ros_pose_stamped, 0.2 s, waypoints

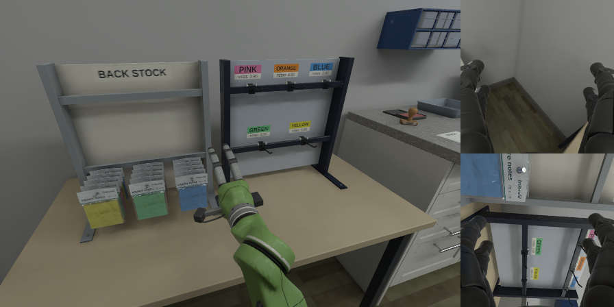R 596 -27 202, 98 20 -1, -1 9 100, 126, tips 18 -72 147, 18 71 146, -18 71 147, -18 -72 147. L 325 587 371, 52 83 -20, 85 -48 21, 126, tips 18 74 147, 18 -74 147, -18 -74 147, -18 74 147. Base. Head -5 27. Camera 123 -6 506, 89 -8 -46, -9 -100 0
right_pose: {position: {x: 0.5958, y: -0.0274, z: 0.2018}, orientation: {x: 0.421, y: 0.571, z: 0.525, w: 0.469}}
right_gripper: {position: 0.1261}
right_thumb: {thumb_x: 0.0184, thumb_y: -0.0716, thumb_z: 0.1466}
right_index: {index_x: 0.0184, index_y: 0.0712, index_z: 0.1464}
right_middle: {middle_x: -0.0184, middle_y: 0.0714, middle_z: 0.1469}
right_ring: {ring_x: -0.0184, ring_y: -0.0718, ring_z: 0.1469}
left_pose: {position: {x: 0.3245, y: 0.5872, z: 0.3708}, orientation: {x: -0.634, y: -0.447, z: -0.581, w: 0.246}}
left_gripper: {position: 0.1261}
left_thumb: {thumb_x: 0.0184, thumb_y: 0.0740, thumb_z: 0.1466}
left_index: {index_x: 0.0184, index_y: -0.0741, index_z: 0.1465}
left_middle: {middle_x: -0.0184, middle_y: -0.0741, middle_z: 0.1465}
left_ring: {ring_x: -0.0184, ring_y: 0.0741, ring_z: 0.1465}
base: {forward: 0.0000, left: 0.0000, turn_left: 0.000}
head: {pan: -0.087, tilt: 0.472}

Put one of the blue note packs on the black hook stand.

right_pose: {position: {x: 0.5872, y: -0.0096, z: 0.1812}, orientation: {x: 0.444, y: 0.550, z: 0.548, w: 0.447}}
right_thumb: {thumb_x: 0.0184, thumb_y: -0.0714, thumb_z: 0.1471}
right_index: {index_x: 0.0184, index_y: 0.0713, index_z: 0.1463}
right_middle: {middle_x: -0.0184, middle_y: 0.0713, middle_z: 0.1470}
right_ring: {ring_x: -0.0184, ring_y: -0.0717, ring_z: 0.1469}
left_pose: {position: {x: 0.3244, y: 0.5869, z: 0.3709}, orientation: {x: -0.634, y: -0.446, z: -0.581, w: 0.246}}
head: {pan: -0.088, tilt: 0.474}
